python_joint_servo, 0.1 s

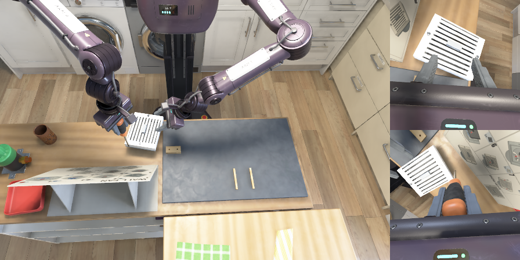R joints 123 36 -130 101 -66 22 -82, 500 -205 284, 0 0 -100, 80 -60 0, 29. L joints 87 25 -119 101 -21 11 -96, 408 -92 165, -10 -68 -73, -97 -8 21, 58. Torso joints 898. Base. Camera 916 -11 1000, -48 6 -87, 6 100 4
right.servo_j([2.142, 0.623, -2.265, 1.767, -1.157, 0.378, -1.438])
right.gripper.move(0.029)
left.servo_j([1.525, 0.442, -2.074, 1.758, -0.370, 0.184, -1.669])
left.gripper.move(0.058)
torso.move(0.898)
base.move(0.000, 0.000, 0.000)

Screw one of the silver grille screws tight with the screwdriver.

right.gripper.move(0.000)
left.servo_j([1.500, 0.408, -2.111, 1.707, -0.288, 0.221, -1.858])
